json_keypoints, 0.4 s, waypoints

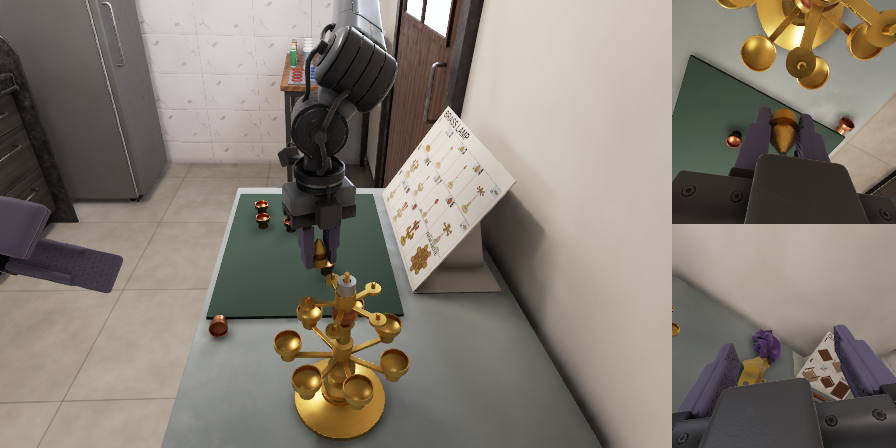R 398 -170 430, 89 42 -17, 38 -48 79, 94. L 372 166 203, 0 0 -100, -58 -81 0, 27. Base. Camera 651 -263 597, -42 72 -55, 85 52 3
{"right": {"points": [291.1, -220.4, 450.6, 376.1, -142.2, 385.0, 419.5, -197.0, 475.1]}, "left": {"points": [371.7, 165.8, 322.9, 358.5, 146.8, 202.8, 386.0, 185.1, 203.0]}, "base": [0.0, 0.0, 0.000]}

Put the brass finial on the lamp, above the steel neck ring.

{"right": {"points": [291.2, -220.7, 450.1, 376.3, -142.3, 384.8, 419.5, -197.1, 474.9]}, "left": {"points": [424.3, 124.8, 393.1, 413.9, 110.3, 273.1, 435.2, 140.1, 273.2]}, "base": [0.0, -0.1, 0.000]}
